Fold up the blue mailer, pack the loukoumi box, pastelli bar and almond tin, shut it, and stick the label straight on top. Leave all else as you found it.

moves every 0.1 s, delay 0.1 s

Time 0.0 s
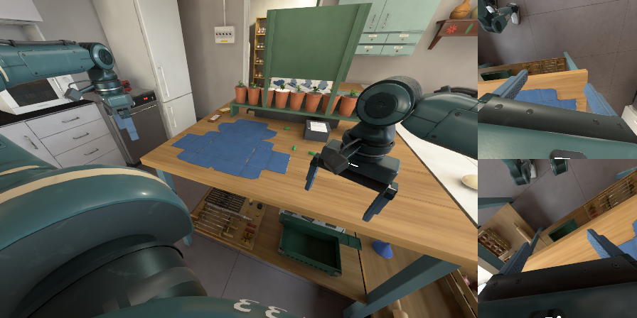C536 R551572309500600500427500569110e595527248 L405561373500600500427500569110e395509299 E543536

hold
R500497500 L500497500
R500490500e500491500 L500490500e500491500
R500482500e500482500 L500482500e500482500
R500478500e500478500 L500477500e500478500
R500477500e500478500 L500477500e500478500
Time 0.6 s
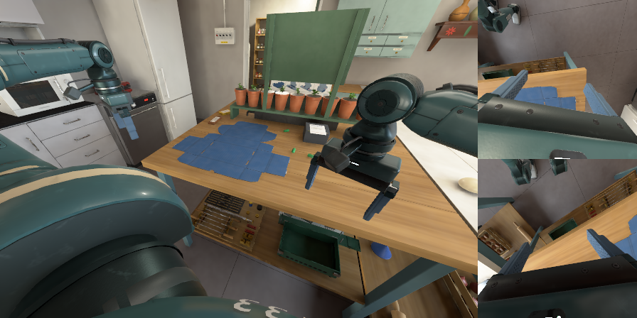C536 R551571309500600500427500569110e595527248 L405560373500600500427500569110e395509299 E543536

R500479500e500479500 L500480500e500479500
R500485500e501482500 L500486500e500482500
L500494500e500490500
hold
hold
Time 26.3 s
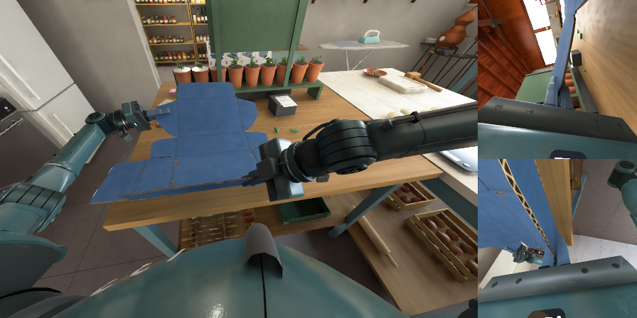C546 R501581307440575529515546412003e606517284 L436573381594497534485586550002e393575288 E506546

R497526509507502500500 L506493483523503502500
R497526509507502500500 L505493482523503502500
R497527509506501500500 L505497480523503502500
R498528509506501500500 L505501478523504501500
R498528509507502500500 L505503476523505501500
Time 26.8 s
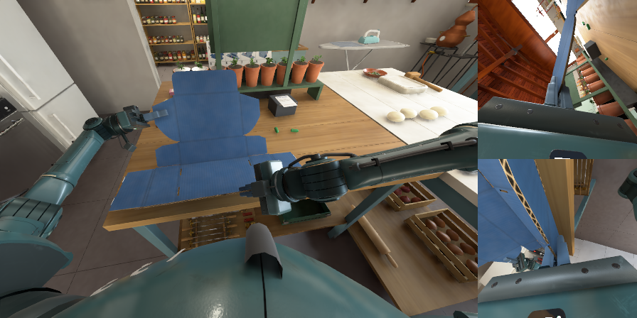C546 R500597310441572536516554418003e604533289 L437570372595487527484555582002e392580282 E506546

R498527509507502500500 L505505475523506501500e508515492
R498524508506501500500 L504505473523506501500e508515492
R499520506506501500500 L504504472523506502500
R500512503505502501500 L506501469522507503500
R500504501504502502500 L508501466522507504500
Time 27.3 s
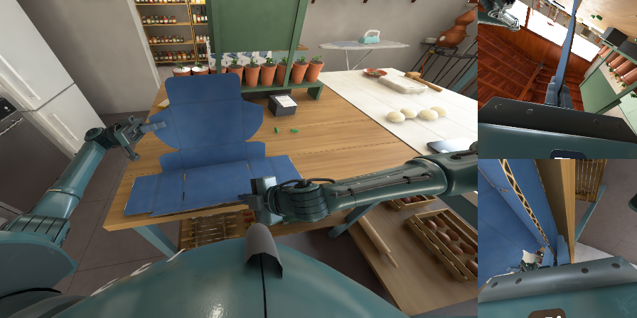C546 R499609313441568544516563424003e603547289 L439571357598481511491512599002e394587277 E506546

R500500501505501502500 L508504465521508504500
R500500501506501502500 L507507465521508505500
R500501501507501503500 L508512465521508506500e494504485
R500501500509501503500e504518492 L508516466521507507500
R500501500510501503500 L507519468520507507500
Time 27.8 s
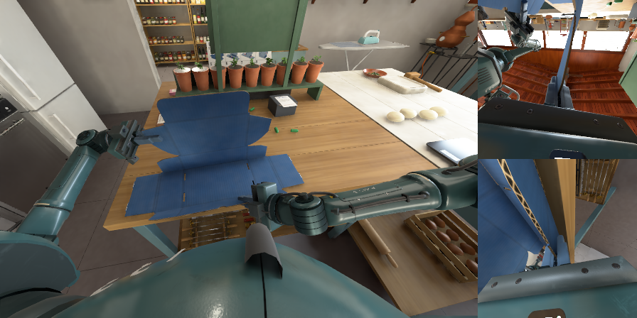C546 R499610312440560552514573433003e604554287 L443572338599489494503468595002e391590268 E506546

R501503500510501504500 L507521469520507508500
R501503500511501504500 L507524472520506508500e494502483
R501504498513501504500 L505527474520506509500e492499482
R501504497513500504500 L504527474521505509500e493500481
R501504496512499504500 L503527476521503509500
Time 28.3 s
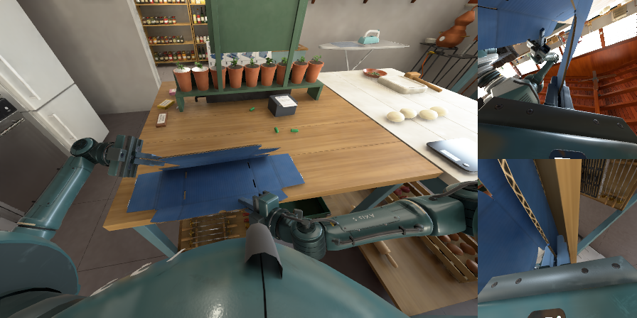C546 R499612312439543566510587452003e605567281 L447581321598507483517434573002e388591257 E506546

R502503496511499504500 L502526481521502508500
R502503496510498503500 L501526484521501508500
R502503496509498503500 L500526485521501507500
R501503497508499503500 L500525486519500507500
R501502497 L499517491511501505500
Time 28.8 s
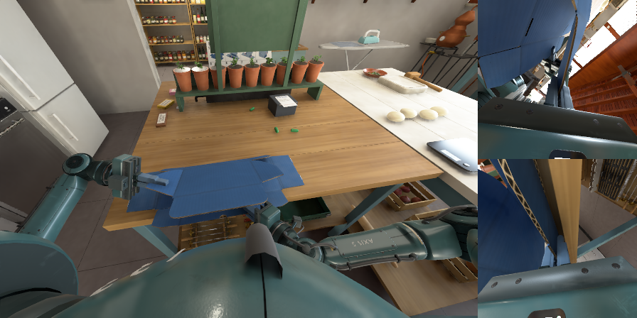C546 R499614310437527573506595470003e606576274 L449593312597523490525411538003e390595244 E506546

R502500499 L498507498500501503500
R502498501494500500500e502490505 L496495507487501501500
R501497502489500499500 L495485515476501499500
R501496503486499499500 L494480520472501498500
R501496502485499499500 L494479521472500497500
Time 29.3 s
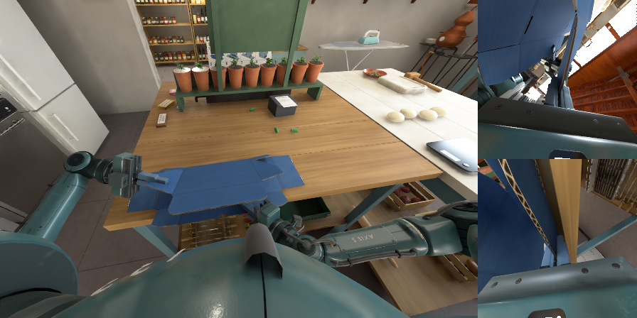C546 R499613311438537569509591459003e606571278 L448587316597517484523421556002e389593252 E506546

R501496502483499499500 L493480525473498495500
R500495502480499498500 L492481529473496494500
R500495502478499498500e497460519 L491483532473495494500
R499496502477500498500 L491485534474495494500
R499496503476500497500 L491489536474494495500
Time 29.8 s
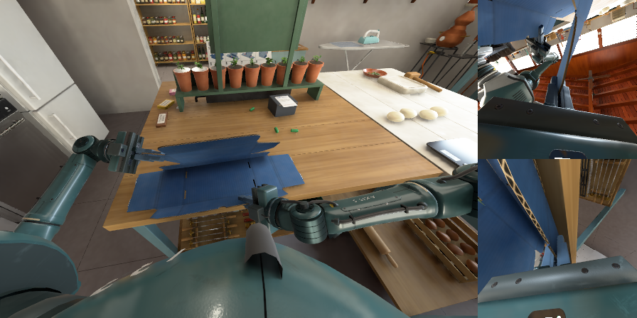C546 R499610313441563550514570430003e603552288 L445575331599495486510453587002e390591265 E506546

R499497505475500497500 L491493538473493495500
R499498505476500497500 L491497537474493496500
R498498504477500497500e474443513 L491500535476493497500
R499499504479500496500e472450510 L492504531478493498500
R500499505482500496500e479474506 L492508528479493499500
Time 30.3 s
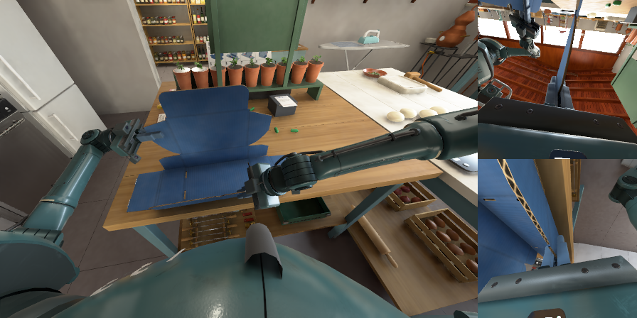C546 R498607317445582519518533407003e592524296 L442570349598482503496493600002e393589273 E506546

R500501505483500496500e492499504 L493510527480492499500
R499501506481501496500e496516505 L493512530478491500500
R499501506480500496500 L492513532476492500515
R499501503486500497500 L494512522482495500500
R499501500 L497504509
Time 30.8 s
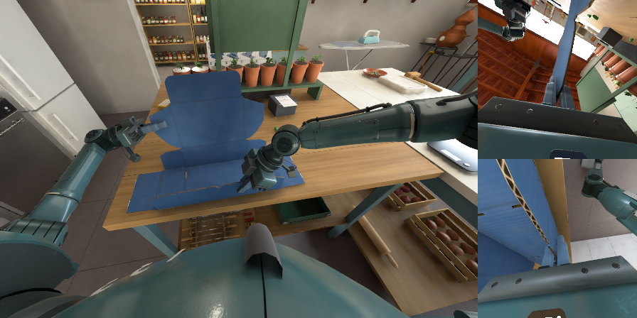C546 R498606319450586492518501402003e590529297 L439573363596482522484528595016e394587276 E506546

hold
L500499500500499501518
hold
hold
hold
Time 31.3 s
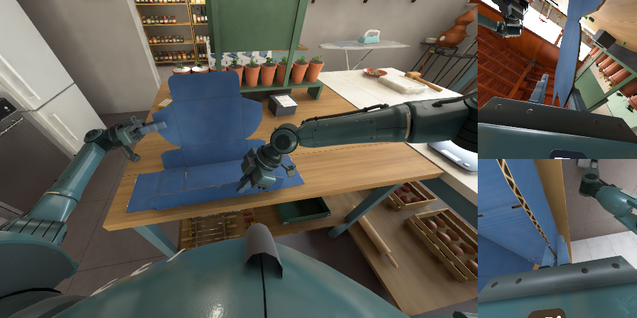C546 R498606319450586492518501402002e590529298 L438573364596483523482529594035e393587276 E506546

L498501500499500500500
L483504500497500500500
L467508499495500499500
L463512498492499500500
L469514497488498502496e486489493
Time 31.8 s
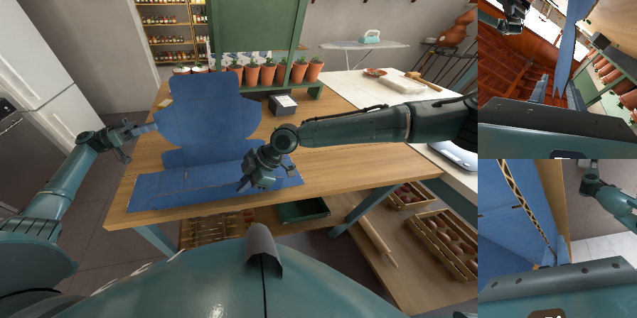C546 R498606319450586492518501402002e590529298 L427576363596485525482536591035e391584276 E506546

R500500500 L480517496482495506500
L489521495478493509488
L495523494475493510500
L497524494473492511480
L498524493473492512500
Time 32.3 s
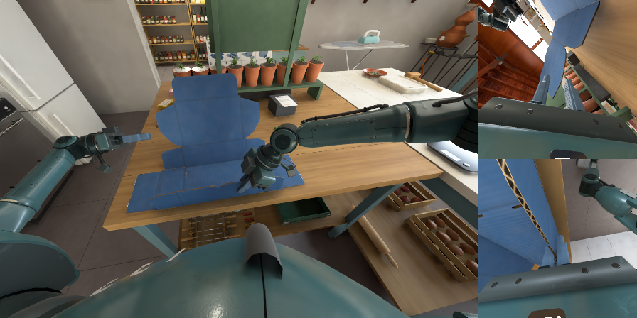C546 R498606319450586492518501402002e590529298 L421588360592514537463566565020e380577266 E506546

L498524492473492512489e481473488
L498524491473492512500
L498524491473492512492
L498523490473491512500
L497521490474492511500
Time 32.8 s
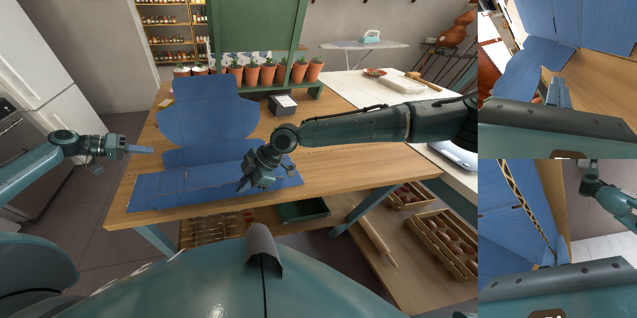C546 R498606319450586492518501402002e590529298 L420601355578554533439577518000e372564263 E506546

L497513494483495507500
L499505499494498503500
hold
hold
L511510505
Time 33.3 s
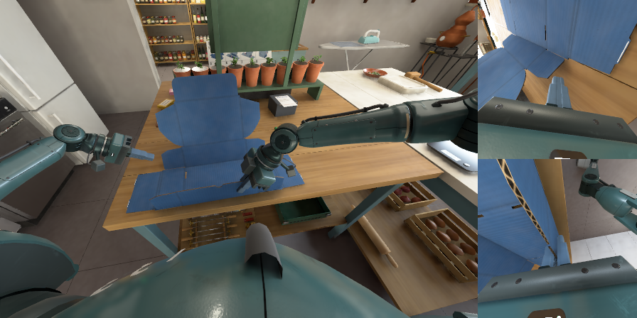C546 R498606319450586492518501402002e590529298 L419605354573563527434575504000e372562265 E506546

L521520509
L524524511
L521520508
L518511491499501500500
L514500475
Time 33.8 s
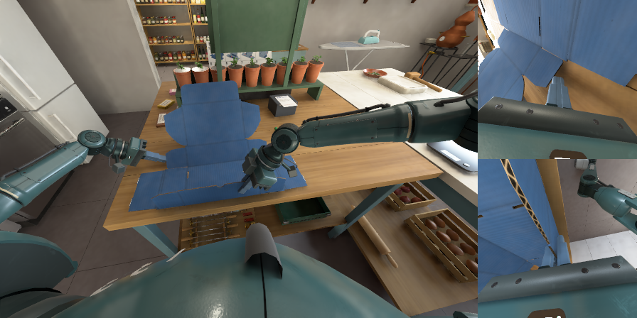C546 R499606319451587490517499401003e590529297 L427612358572563530433574504000e376569268 E506546

L517495466498502502500
L524496465497502505500
L530498471495500510500
L530499480495498516500
L528496488496497520500
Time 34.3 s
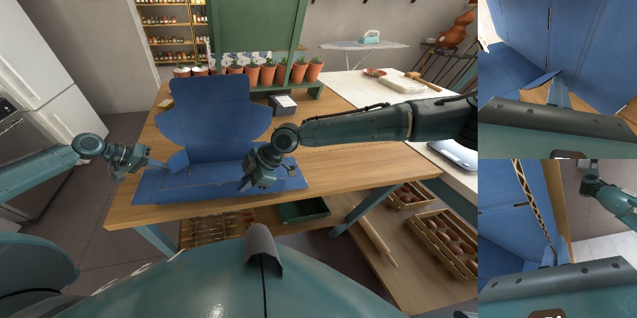C546 R498606320450587493515501401003e590528298 L437608343560576527422562500000e370558262 E506546

L529497493497496521500
L530498501500494521500
L529499507502494521500
L527501512503494521500
L525505517504494520500
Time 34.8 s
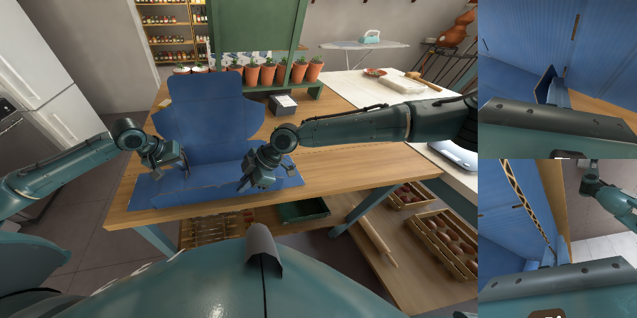C546 R498606320450586492518501402002e590529298 L453607344522592531404526490000e383569281 E506546

L520509523503495517500
R500501500499499499500 L515512525502497512500e532507528
L508508516501498506500
L502503505
hold
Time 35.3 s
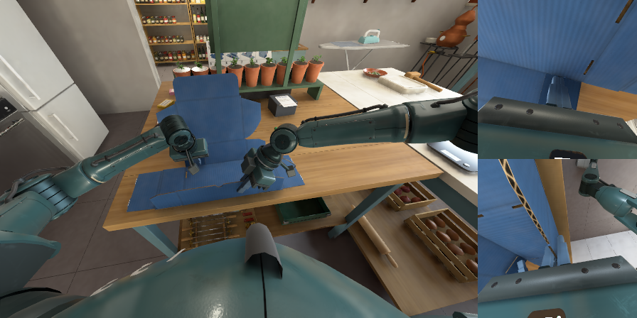C546 R498607320450586491518500402002e590529298 L459611353502594535401508485000e397573293 E506546

L498500497500501499500
L489494485499503492500
L479489472497505483500
L472490473496507478500
L470495480496507476500
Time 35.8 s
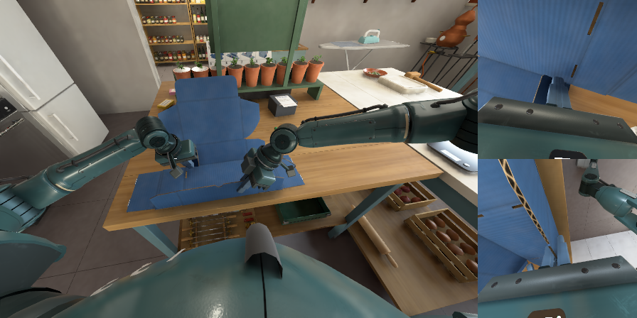C546 R498607320450586491518501402002e590529298 L452608344524592531405528491000e382568279 E506546

L468498488498506476500
L467499490499505477500
L467498481498504482500
L469496469496502487500
L472496461495501489500
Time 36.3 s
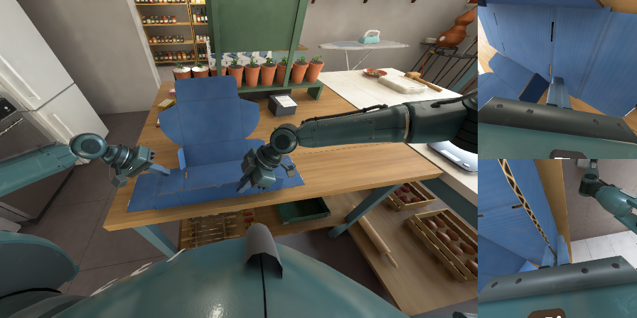C546 R498607320450586491518501402002e590529298 L434607333559577524421561496000e366547256 E506546

L476496457495502491500
L483496455497502493500e501445480
L492497455500501493500e504459479
R500500499 L503499457502500494500e504474479
L513502461503501495500e501490477
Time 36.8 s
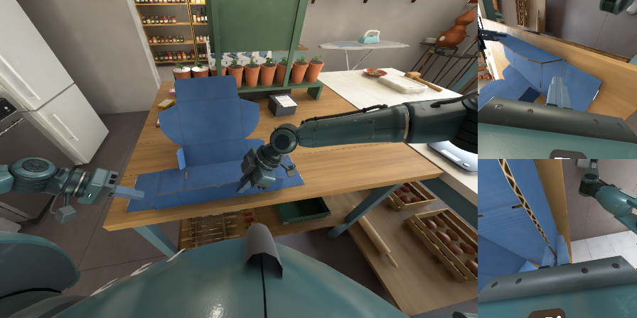C546 R498607320450586491518501402002e590529298 L427605309569569521430571495000e366519244 E506546

L523503473502501495500e498505484
L530505486500501496500e497516498
L530507497498501496500
L524506506496501497500
L508504518493500500500
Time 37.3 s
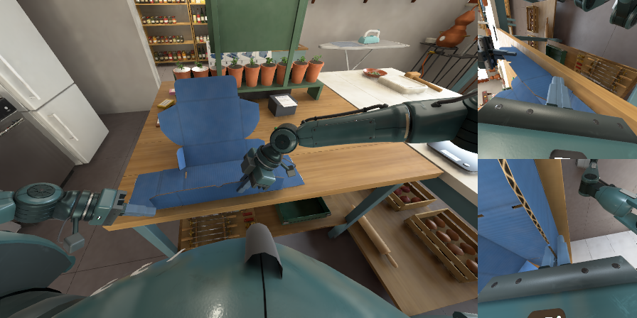C546 R498606319450586491518501402002e590529298 L441608303575564519436577496000e365527244 E506546

L494502528490500503500
L495500531490501509500
L502500531491501515500
L511500530492500519500
L518500528492500521500
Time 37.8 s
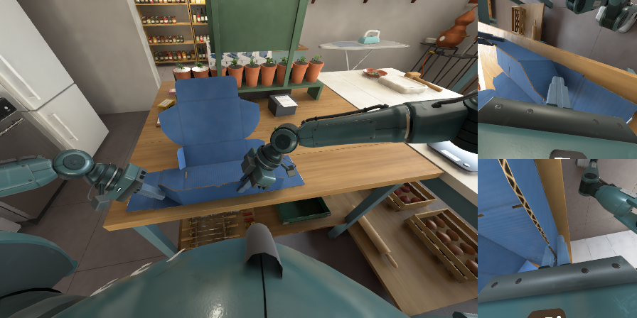C546 R498606320449586491518501402002e590529298 L442608319560580506421560484000e366545257 E506546

L524500522491500521500
L529500515490501520500
L533500505489502518500
L534499496488503517500
L532499486489504516500
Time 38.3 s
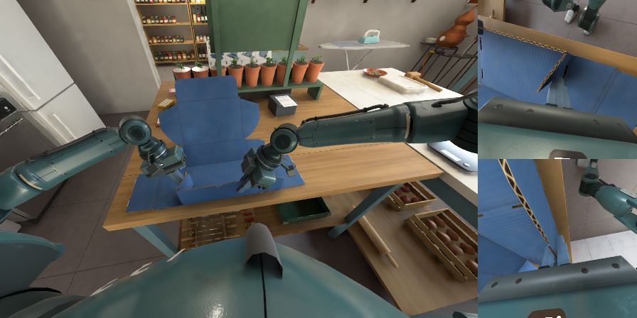C546 R498606320450586491518501402002e590529298 L457608324526595486405523478000e385566285 E506546

L528500478491504514500e532506531
L518500482494503508500
L506499493498501502500
L491490506502499496500
L479478518506498491517
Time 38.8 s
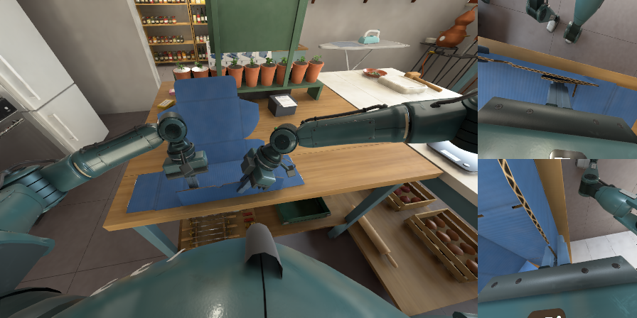C546 R498607319450586491518500402002e589529298 L463606320515596478403510480000e392567293 E506546

L476472519504499495500
L479471514499501504532
L483474511496502509500e507483515
L486478509495503511526e508479517
L487485509496502508500e506479513
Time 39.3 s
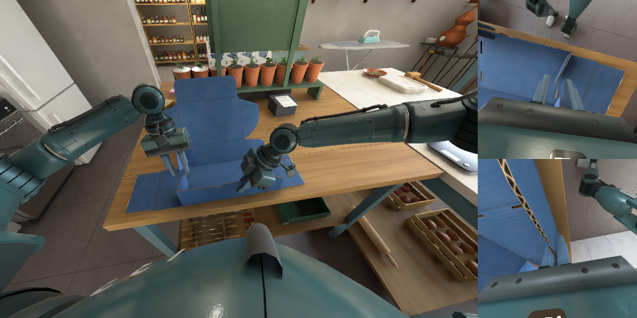C546 R498606319450586491518501402002e590529298 L453592327509597477402504482038e390557296 E506546

L490492510497501505517e502483507
L491498511e500485504
L492500511e499488502
L495501508e499492501
hold
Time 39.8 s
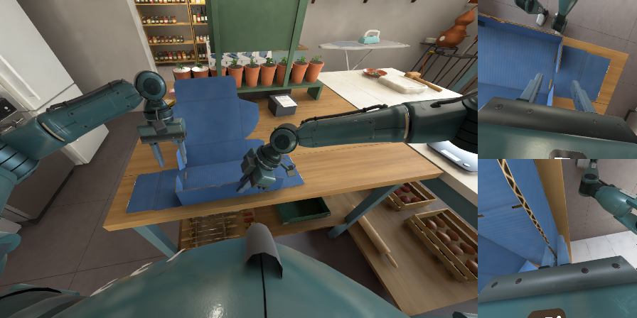C546 R498607319450586491518501402002e590529298 L448590333504597474402500482055e391550298 E506546

hold
L500499500
hold
hold
L498511509498500500500e504498504
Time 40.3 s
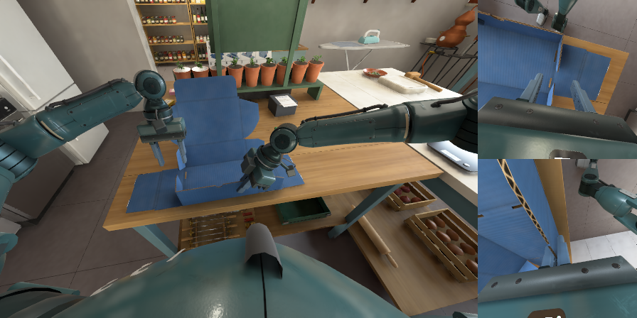C546 R498606319450586491518500402002e590529298 L448590333504597475402500482055e390549298 E506546

L497523519495500499500e510499509
L497526523494500499500
L496526522494500499500
L496525520495500499500
L497524517496500499500
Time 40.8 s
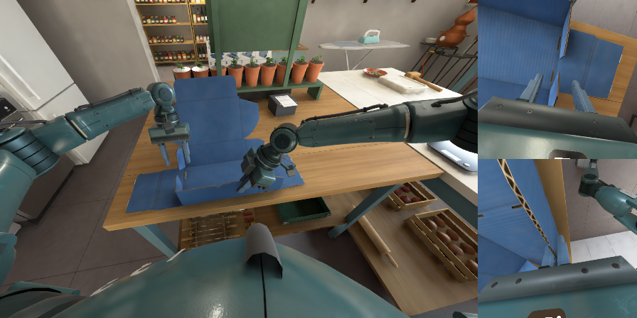C546 R498606319450586491518501402002e590529298 L446603344506593464402500482055e398552304 E506546

L499521510498500500500
L499519503499500500500
L500515498
L501512494
L502507489
